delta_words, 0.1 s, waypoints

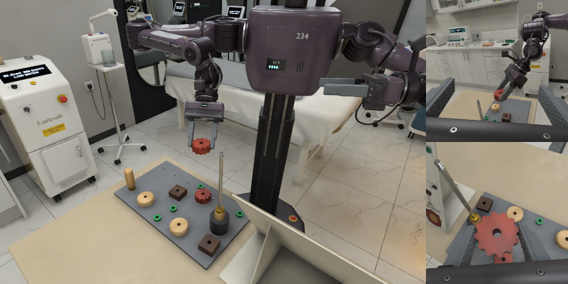R -31 392 599, -9 73 -67, -99 0 14, 54. L 249 188 519, -95 7 30, 31 21 93, 110. Base. Camera 1448, 0 54 84, 100 -1 0

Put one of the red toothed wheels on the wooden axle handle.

R right 39 up 49 near 26 ccw 3 close 10 L away 1 tipaway 0 B501500500
